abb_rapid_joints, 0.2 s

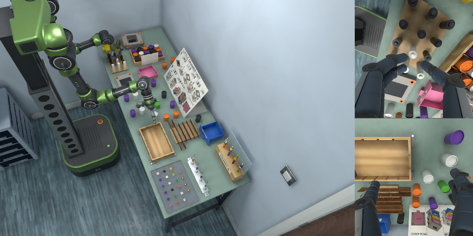R joints 14 2 111 -37 -97 -119, 458 -385 179, 0 0 -100, -9 100 0, 126, tips 0 -75 146, 12 74 147, -12 74 147. L joints -2 -16 118 -15 -65 -157, 425 234 117, 0 0 -100, 94 33 0, 24, tips 0 21 146, 12 -20 146, -12 -20 146. Torso joints 732. Base. Camera 140 -1304 1669, 27 46 -84, 91 -40 7
T_ROB_R: MoveAbsJ [14.2,2.4,111.3,-37.5,-96.6,-119.4], vmax, fine, tool0;
T_ROB_R: g_MoveTo 126.1;
T_ROB_R: Set_thumb [0.0,-74.9,145.6];
T_ROB_R: Set_index [11.5,73.7,146.7];
T_ROB_R: Set_middle [-11.5,73.7,146.7];
T_ROB_L: MoveAbsJ [-2.2,-15.8,118.5,-15.3,-65.4,-156.6], vmax, fine, tool0;
T_ROB_L: g_MoveTo 23.9;
T_ROB_L: Set_thumb [0.0,21.1,145.7];
T_ROB_L: Set_index [11.5,-19.8,146.4];
T_ROB_L: Set_middle [-11.5,-19.8,146.4];
Set_torso [731.7];
Set_base [0.0,0.0,0.0];

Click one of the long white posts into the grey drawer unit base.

T_ROB_R: MoveAbsJ [14.2,2.4,111.2,-37.4,-96.6,-119.4], vmax, fine, tool0;
T_ROB_R: Set_index [11.5,73.6,146.8];
T_ROB_R: Set_middle [-11.5,73.6,146.8];
T_ROB_L: MoveAbsJ [-1.4,-16.2,116.9,-15.1,-63.2,-156.8], vmax, fine, tool0;
T_ROB_L: g_MoveTo 23.6;
T_ROB_L: Set_thumb [0.0,20.9,145.8];
T_ROB_L: Set_index [11.5,-19.1,145.8];
T_ROB_L: Set_middle [-11.5,-19.1,145.8];
